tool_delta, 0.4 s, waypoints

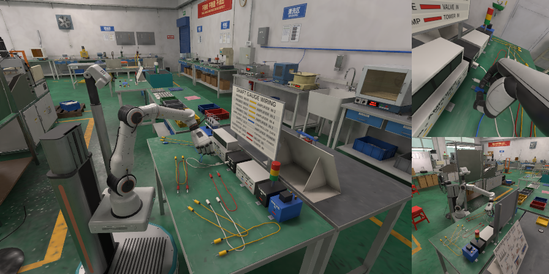R 28 683 1197, 28 95 13, 41 0 -91, 0, tips 24 50 154, 26 80 156, 9 64 89, -15 61 79, -31 59 72. Base. Camera 1554, 0 42 91, 100 0 0

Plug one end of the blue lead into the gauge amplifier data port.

R515505525496499512501t503512494i502490495m500500500r501500500l501500501
